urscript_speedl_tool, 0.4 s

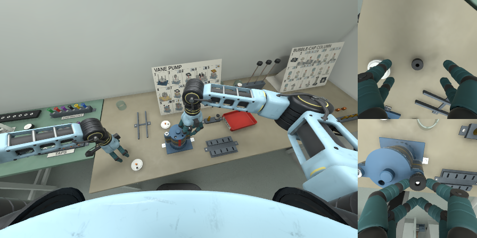R 57 499 258, 4 99 -13, 95 0 32, 24, tips 18 -19 131, 19 21 131, -19 6 127, -19 -6 127. L -307 600 198, 0 100 0, -66 0 75, 89, tips 18 53 131, 19 -52 131, -19 -52 131, -19 52 132. Base. Head 0 57. Camera 1449, 0 84 54, 100 0 0

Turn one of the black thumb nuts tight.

speedl(in_tool([0.015, -0.033, 0.001, 0.29, 0.01, 2.14]), a=5) # right
rq_move(235) # right
set_thumb([0.000, 0.000, 0.000]) # right
set_index([0.000, 0.000, 0.000]) # right
set_middle([0.000, 0.000, 0.000]) # right
set_ring([0.000, 0.000, 0.000]) # right
speedl(in_tool([0.000, 0.000, 0.000, 0.00, 0.00, 0.00]), a=5) # left
rq_move(52) # left
set_thumb([0.000, 0.000, 0.000]) # left
set_index([0.000, 0.000, 0.000]) # left
set_middle([0.000, 0.000, 0.000]) # left
set_ring([0.000, 0.000, 0.000]) # left
set_base([0.000, 0.000, 0.000])
set_head([0.00, 0.00])
